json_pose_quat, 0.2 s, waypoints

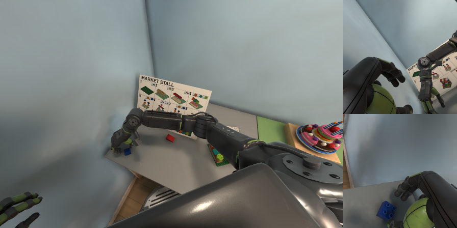R 400 130 57, 0 1 -100, -6 100 1, 42, tips 15 18 124, 24 75 125, 6 75 125, -10 40 66, -22 39 59. L 199 304 270, 55 -54 -64, -45 46 -77, 42, tips 15 -18 124, 24 -76 126, 6 -75 125, -10 -40 66, -21 -39 59. Base. Head -19 51. Camera 93 -21 637, 60 -21 -77, -32 -95 0
{"right": {"position": [0.400, 0.130, 0.057], "rotation": [0.001, 0.032, -0.999, -0.003], "gripper": 0.042, "thumb": [0.015, 0.018, 0.124], "index": [0.024, 0.075, 0.125], "middle": [0.006, 0.075, 0.125], "ring": [-0.010, 0.040, 0.066], "little": [-0.022, 0.039, 0.059]}, "left": {"position": [0.199, 0.304, 0.270], "rotation": [0.165, -0.344, 0.837, -0.392], "gripper": 0.042, "thumb": [0.015, -0.018, 0.124], "index": [0.024, -0.076, 0.126], "middle": [0.006, -0.075, 0.125], "ring": [-0.010, -0.040, 0.066], "little": [-0.021, -0.039, 0.059]}, "base": [0.000, 0.000, 0.000], "head": [-0.330, 0.885]}

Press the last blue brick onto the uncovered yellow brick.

{"right": {"position": [0.400, 0.129, 0.053], "rotation": [-0.001, 0.032, -0.999, -0.005], "thumb": [0.015, 0.017, 0.124], "ring": [-0.010, 0.040, 0.065], "little": [-0.021, 0.039, 0.059]}, "left": {"position": [0.199, 0.303, 0.270], "rotation": [0.166, -0.344, 0.837, -0.391], "little": [-0.021, -0.039, 0.058]}}
